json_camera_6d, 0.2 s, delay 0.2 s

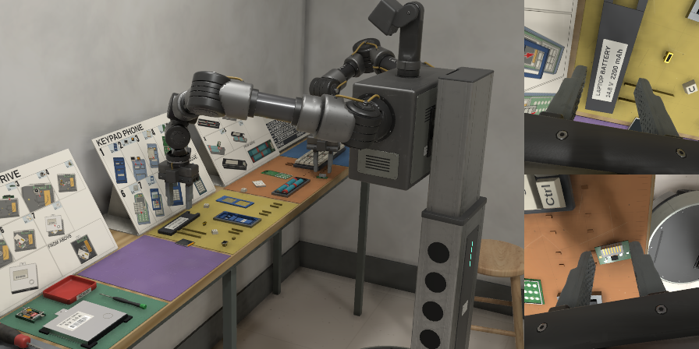R 214 -20 2473, -1 95 32, 96 10 -27, 38. L -241 84 2045, -1 95 32, 91 14 -39, 52. Base. Camera 811, 1 -95 -32
{"right": {"position": [0.214, -0.020, 2.473], "rotation": [0.292, -0.308, 0.905, 0.956, 0.099, -0.275], "gripper": 0.038}, "left": {"position": [-0.241, 0.084, 2.045], "rotation": [0.418, -0.290, 0.861, 0.908, 0.141, -0.394], "gripper": 0.052}, "base": [0.000, 0.000, 0.000]}

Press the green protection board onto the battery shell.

{"right": {"position": [0.214, -0.008, 2.477], "rotation": [0.289, -0.308, 0.907, 0.957, 0.101, -0.271], "gripper": 0.038}, "left": {"position": [-0.241, 0.083, 2.045], "rotation": [0.418, -0.290, 0.861, 0.908, 0.141, -0.394], "gripper": 0.052}, "base": [0.000, 0.000, 0.000]}
